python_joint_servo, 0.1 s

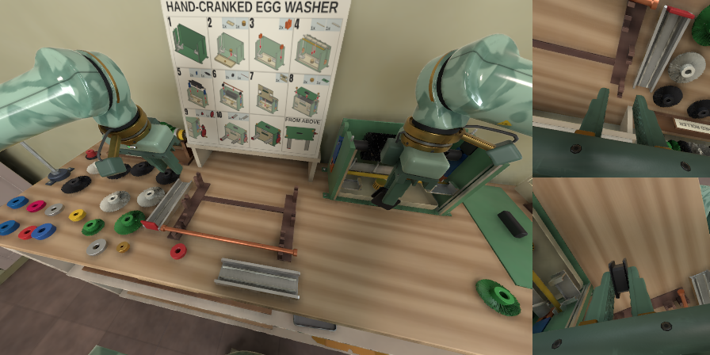R joints 111 43 -83 110 147 -128 36, 476 -187 173, -5 -3 -100, -98 21 4, 18. L joints 99 69 -68 128 125 -118 97, 466 300 172, 28 0 -96, -1 100 0, 31. Torso joints 217. Base. Head 11 45. Camera 201 15 453, 69 13 -71, 19 -98 0
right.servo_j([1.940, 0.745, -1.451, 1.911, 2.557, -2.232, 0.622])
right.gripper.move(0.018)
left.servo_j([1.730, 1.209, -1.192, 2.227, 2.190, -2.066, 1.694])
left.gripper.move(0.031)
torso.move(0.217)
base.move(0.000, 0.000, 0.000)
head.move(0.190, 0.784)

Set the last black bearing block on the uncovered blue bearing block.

right.servo_j([1.936, 0.708, -1.408, 1.850, 2.564, -2.286, 0.468])
right.gripper.move(0.000)
